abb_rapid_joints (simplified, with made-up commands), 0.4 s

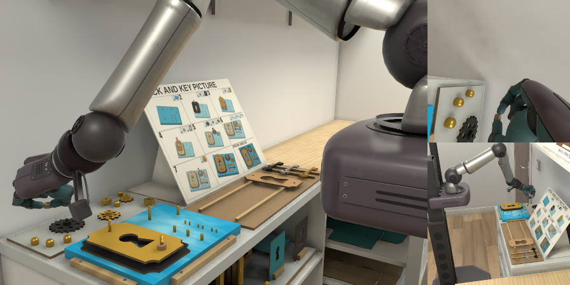R joints 1 65 31 96 36 -46 -105, 657 152 67, 50 -52 -70, 72 69 0, 4, tips 17 32 106, 18 58 108, 6 44 67, -10 42 60, -22 40 54. Torso joints 791. Base. Camera 7 582 346, 53 -82 -22, -84 -55 0
MoveAbsJ [1.3,64.6,31.4,95.6,36.3,-46.4,-104.5], v10, fine, tool0;
g_MoveTo 3.8;
Set_thumb [17.5,32.1,106.3];
Set_index [18.3,57.8,108.2];
Set_middle [6.0,43.9,67.2];
Set_ring [-10.2,41.7,60.0];
Set_little [-21.7,40.5,54.1];
Set_torso [791.1];
Set_base [0.0,0.0,0.0];

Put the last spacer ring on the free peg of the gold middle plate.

MoveAbsJ [5.1,60.0,32.9,116.1,32.0,-60.3,-93.7], v300, fine, tool0;
g_MoveTo 0.0;
Set_thumb [17.8,33.5,104.8];
Set_index [19.3,52.8,106.3];
Set_middle [6.0,44.2,67.5];
Set_ring [-10.5,42.0,59.6];
Set_little [-21.4,40.4,54.3];
